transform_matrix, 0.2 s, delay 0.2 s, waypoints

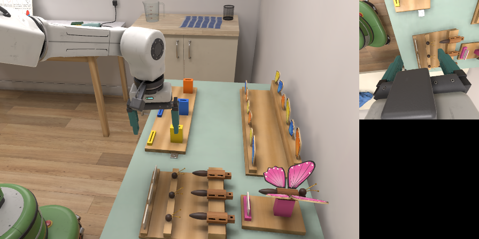R 679 -136 187, 5 5 -100, 100 -3 5, 94. Base. Camera 759 -765 638, -2 83 -56, 100 2 -2
matrix: 0.025 0.999 0.047 0.679 0.998 -0.028 0.049 -0.136 0.050 0.045 -0.998 0.187; gripper: 0.094
base: 0.000 0.000 0.000

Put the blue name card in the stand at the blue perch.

matrix: 0.061 0.998 0.013 0.669 0.998 -0.061 0.003 -0.151 0.004 0.013 -1.000 0.187
